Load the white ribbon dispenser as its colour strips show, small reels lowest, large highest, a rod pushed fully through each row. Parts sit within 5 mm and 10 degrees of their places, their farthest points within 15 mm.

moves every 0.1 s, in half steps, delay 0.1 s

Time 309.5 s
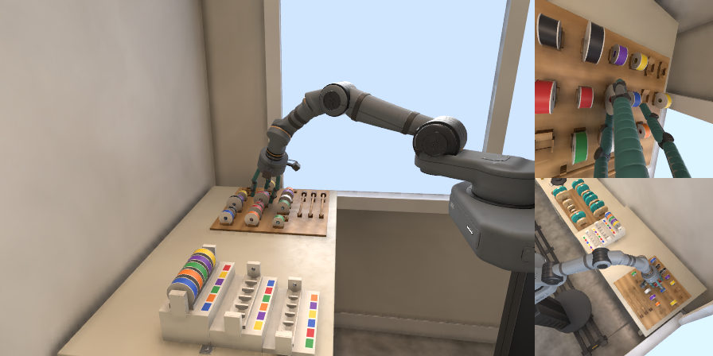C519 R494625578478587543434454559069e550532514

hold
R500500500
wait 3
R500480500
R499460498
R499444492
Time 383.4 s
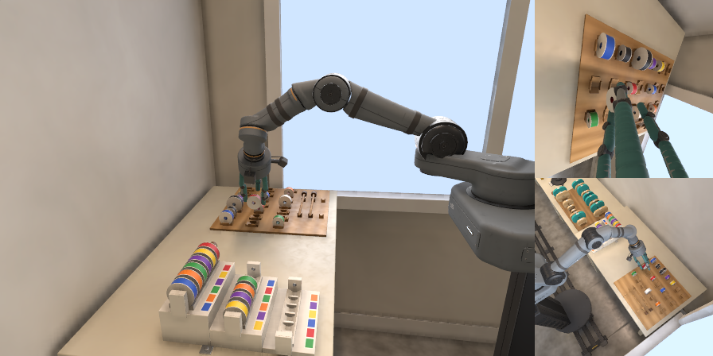C519 R487612534497585552428462558056e541522482

R502490393
R503492390
R502492388e499492437
R500492389
R502492393
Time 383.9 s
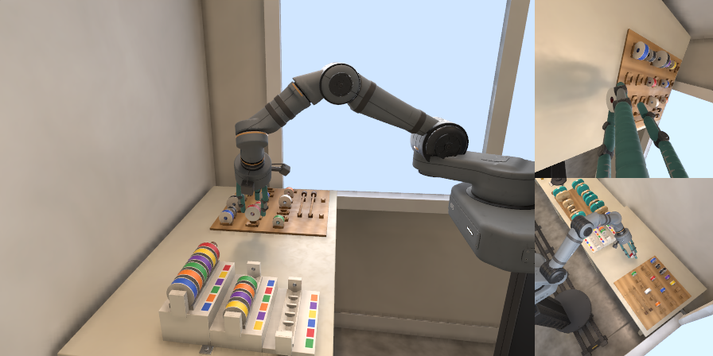C519 R487609504497585552428462558056e540517465

R501492391
R500492389
R500492389
R501492391
R501492391
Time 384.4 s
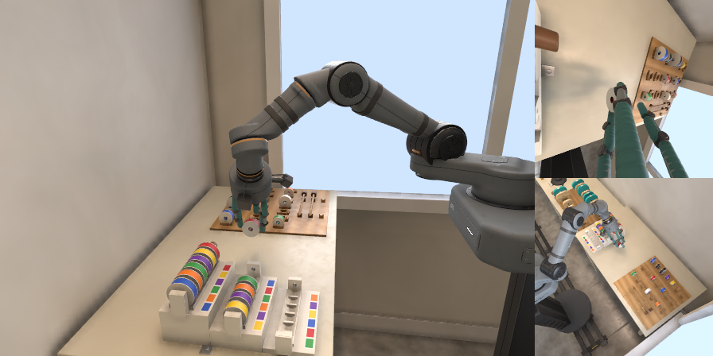C519 R487607477497586551428463558056e539516450

R501492391
R499494392
R500500398
R501508406e496526439
R502520428
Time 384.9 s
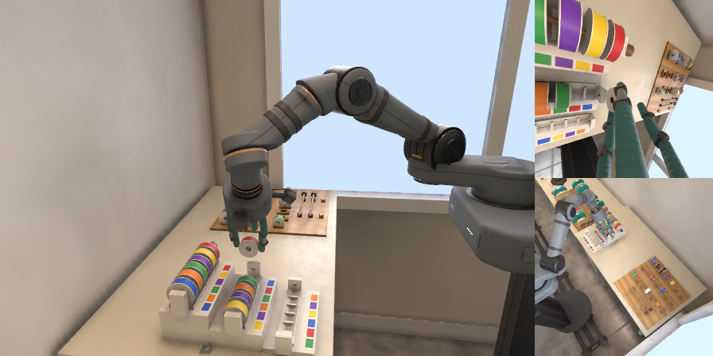C519 R487606445498586551428463559056e537520427

R501530452
R499532477
R499524492
R500514500
hold
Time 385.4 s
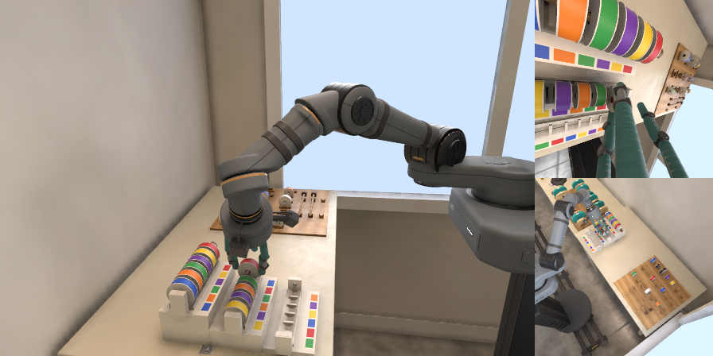C519 R487612435498586551428463559056e536525422

hold
R500500500
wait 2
R500506500
R499510498
R499510498
